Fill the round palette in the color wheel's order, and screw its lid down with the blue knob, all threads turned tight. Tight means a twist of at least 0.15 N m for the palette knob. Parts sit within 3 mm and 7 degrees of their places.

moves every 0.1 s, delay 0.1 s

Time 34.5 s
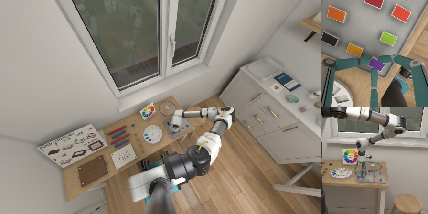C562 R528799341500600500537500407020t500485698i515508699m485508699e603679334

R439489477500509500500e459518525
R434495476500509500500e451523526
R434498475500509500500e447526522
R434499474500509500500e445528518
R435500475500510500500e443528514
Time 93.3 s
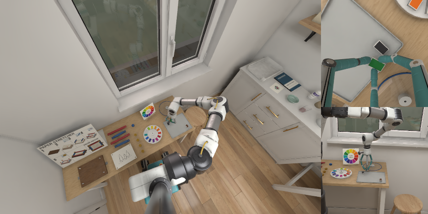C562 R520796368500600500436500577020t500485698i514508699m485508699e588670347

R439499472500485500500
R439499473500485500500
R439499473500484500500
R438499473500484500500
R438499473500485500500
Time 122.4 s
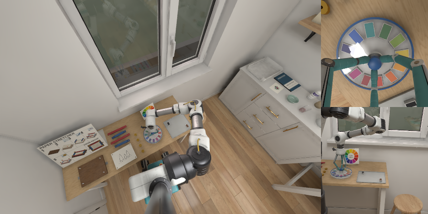C561 R480796338500600499569500572023t500483698i516509699m484508698e561691351

R499501500501571500500
R499501500501571500500
R500501500500570500500m525488490
R500501500500570500500
R500501500500571500500
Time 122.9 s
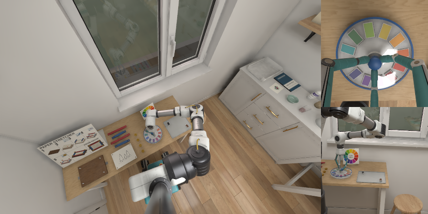C561 R480797339500600499597500475023t500483698i516509699m485509698e564699347

R500501500501571500500
R500501500501571500500
R500501499501570500500e507517487
R500501499500570500500
R500501499500571500500
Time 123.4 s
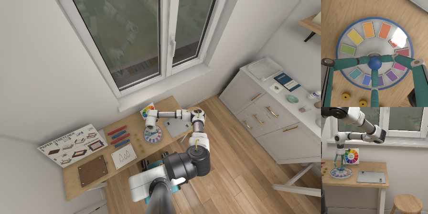C561 R479797339500600500526500403023t500483698i516509699m485509698e567707341

R500501499500571500500i474488490
R500501499500571499500
R500501499500570499500
R500501498500570499500
R500501498501567500500
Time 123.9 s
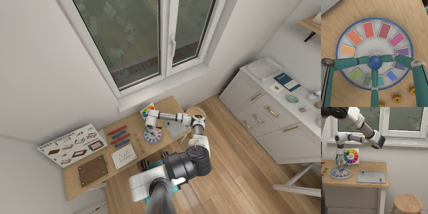C561 R480797339500600499428499431023t500483698i517509699m486509698e568716333

R500501498501547500500i473489489m523488491
R500501498500525500500
R499501498500508499500
hold
hold
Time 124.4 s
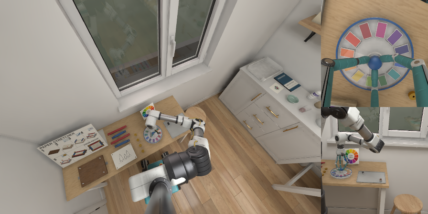C561 R480797339500600500406500466023t500483698i516509699m485509698e568720329

R499500498t500513496i479492493m518491494
R499500498500499500500t500504499i493497498m506497498
R499499498500497500500t500499500i501500500m499500500
R499499498500491500500t500499500i501501500m499501500
R499497498500471500500t500499500i501501500m499501500
R499496499500451500500t500498500i502501500m499501500e502481517
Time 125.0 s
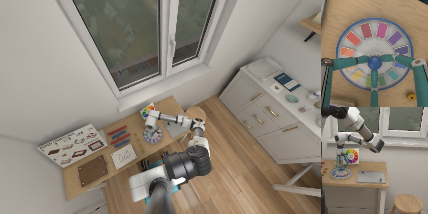C562 R480797339500600500411500455028t500480698i518510699m482510699e568719330

R499496499500437500500t500497500i503501500m498502500
R500497499500432500500i502501500
R500498499500431500500i502501500m498501500
R500499499500431500500t500498500i502501500m498501500
R500499499500431500500t500498501i501501500m498501501
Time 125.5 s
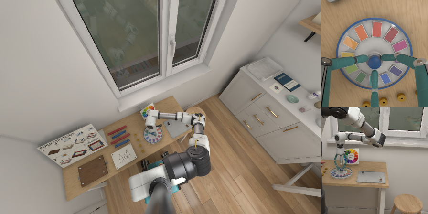C562 R480796339500600500489500401035t500477698i522512699m480512699e568710339

R500499499500431500500t500498501i501501500m498501501
R499499499500431500500
R500499499500431500500t500499500
R499499499500430500500e495479515
R500499499500430500500
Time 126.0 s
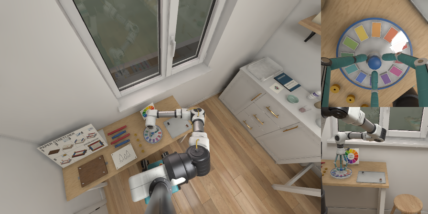C562 R480796339500600500580500441039t500474699i522513699m478513700e566702345

R499499499501430500500
R499499499500431500500
R499498499500431500500
R500498499500431500500
R500499498500430500500
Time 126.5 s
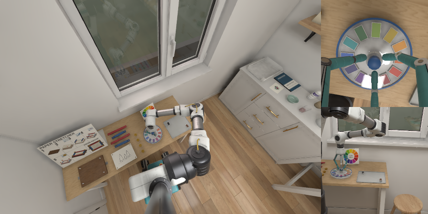C562 R480796339500600500592500540039t500474699i522513699m478513700e563693350

R500499498500430500500
R499499499500431500500
R499499499500431500500e491482509
R499499499500431499500
R499499499500430500500
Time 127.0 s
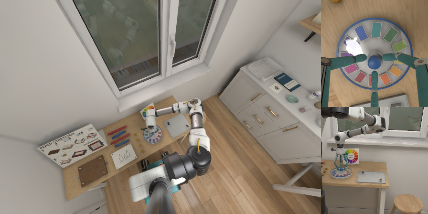C562 R480796338500600500511500599039t500474699i522513699m478513700e559686354

R500499499500431500500
R500499499500431500500
R500499499500431499500
R499499499500434499500
R499499499500453500500
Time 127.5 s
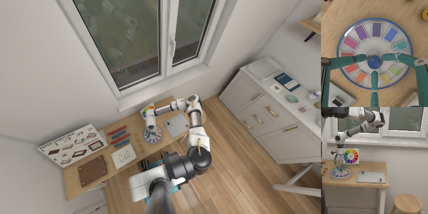C562 R480796339500600500420500559039t500474699i522513699m478513700e554679357

hold
hold
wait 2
Rt500502500i498499500m502498500
Rt500508500i496498500m504497500
Rt500509500m504497500
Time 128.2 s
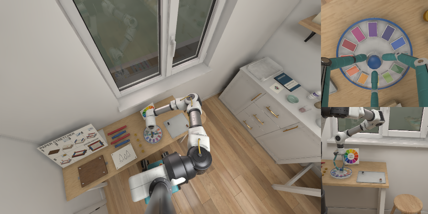C562 R480796338500600500409500541036t500475699i522512699m479512699e554678357

Rt500504500i496498500m504498500
Rt500498500i496498500m504498500
Rt500498500i496498500
Rt500506498i495498498m505497498
Rt500514496i486492494m515492494
Rt500521493i476487490m524487489
Rt500521493i475485489m526486489
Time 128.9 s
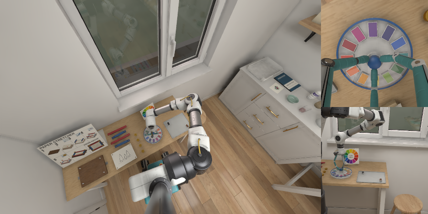C562 R480796338500600500409500542024t500482699i516510699m484509699e554678357

hold
R499500499
R499500499500503500500
R499500499500523500500
R499500499500546500500
R499501499500562500500e509512495
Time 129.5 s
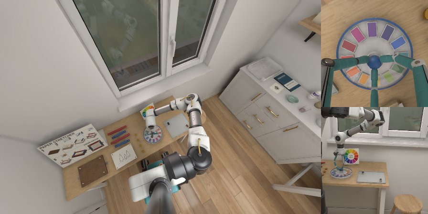C562 R480796339500600500416500554024t500482699i517509699m485509699e555680357

R499502498500568500500
R499503499500570500500
R499503499500571500500i475487490
R499503499500571500500
R499502499500570500500
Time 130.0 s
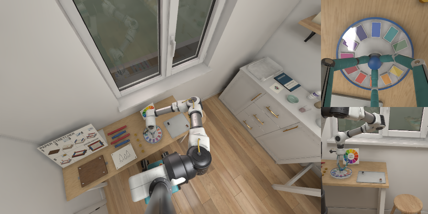C562 R480797338500600500503500600023t500482698i516509698m485509698e559687354

R499502499500570500500
R499501500501570500500
R499501500501570500500
R499501500501571500500i474487490m523485490
R499501500500571500500
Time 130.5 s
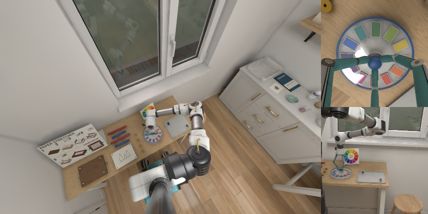C561 R480797338500600500588500547023t500483698i516509699m485509698e562695349

R500501500500571500500
R500501500501570500500e508516489
R500501500501570499500
R500501500501570499500
R500501500500570500500
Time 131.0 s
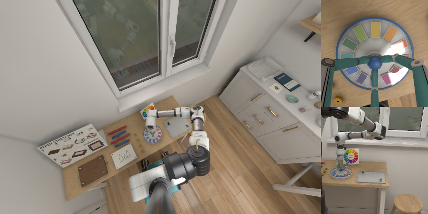C561 R479797339500600500584500446023t500483698i516510699m485509698e565702345

R501501499500570500500
R501501499500571500500
R501501499500571499500
R500501499500571499500
R500502498501570499500
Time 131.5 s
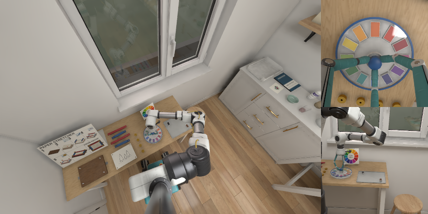C561 R480797339499600499494499400023t500483698i516510699m485509698e568711338

R500501498501570499500e503518483
R500501498500570500500t500518494i474487489
R500501498500566500500
R500501498500547500500
hold
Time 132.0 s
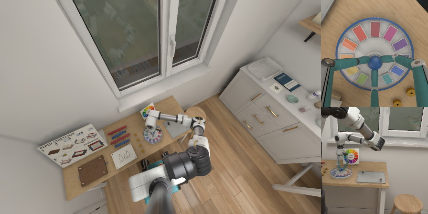C561 R480797339499600500412500453023t500483698i516510699m485509698e568719330

R500501498500508499500
hold
hold
Rt500514496i480490493m518489493
R499500498500499500500t500505499i493497498m506496498
R499500498500497500500t500499500i501500500m499500500
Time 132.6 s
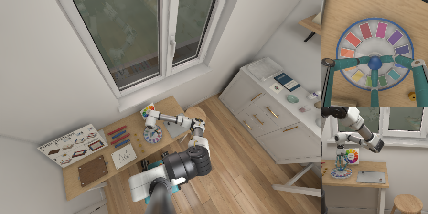C561 R480797339500600500406500465024t500482698i516510699m485509699e568720330

R499499498500491500500t500499500i501501500m499500500
R499497498500471500500t500498500i501501500m499501500
R499496499500451500500t500498500i502501500m499501500
R499496499500436500500t500497500i503501500m498502500
R500497499500431500500
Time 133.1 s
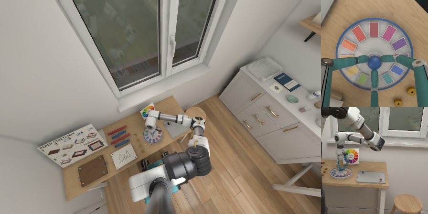C561 R480796339500600500433500425031t500479699i519512699m482511699e568715334

R500498499500430500500m498502500
R500499499500430500500t500498500i502501500m498501500
R499499499500430499500
R499499499500430499500t500498501m498501501
R499499499500430500500e497478517
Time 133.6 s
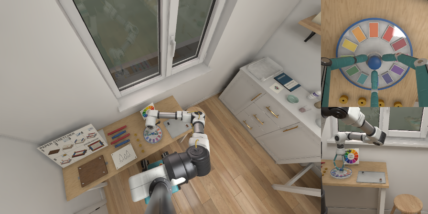C562 R480796339500600500533500405037t500475699i522513699m479512699e567707341

R500499499500430500500i501500500
R500499499500430500500t500499500
R500499499500430500500
R500499499500430500500
R499499499500430500500
